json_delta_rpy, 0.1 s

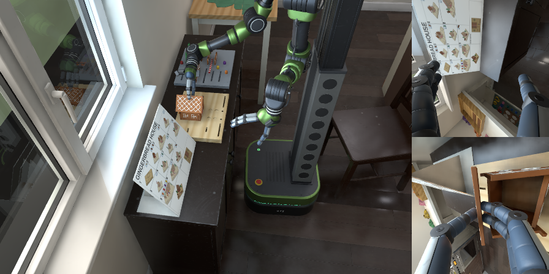R 543 100 963, 3 67 -74, -5 -74 -67, 1, tips 0 -11 145, 12 7 146, -12 8 146. L 250 449 1099, 68 10 -73, -74 8 -67, 126, tips 0 75 145, 12 -74 147, -12 -74 147. Base. Camera 272 1378 2161, 10 -64 -76, -99 -10 -5

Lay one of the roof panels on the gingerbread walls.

{"right": {"position": {"x": 0.2, "y": -2.2, "z": -2.3}, "grip": 0.00}}
